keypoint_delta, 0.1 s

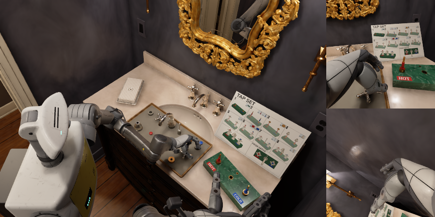R 182 600 289, 50 13 85, 86 3 -51, 104, tips 9 -10 133, 25 112 135, 7 113 135, -11 113 131. L 157 1178 762, 55 82 -18, -55 19 -81, 48, tips 13 -19 134, 25 -83 136, 7 -83 136, -11 -44 71. Base. Camera 1288, 0 74 67, 100 1 0

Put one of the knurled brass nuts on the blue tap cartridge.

R500500500501500501501500501 L492501508473511506483512486t500498499i500504499m500502499r500500500 B500500500
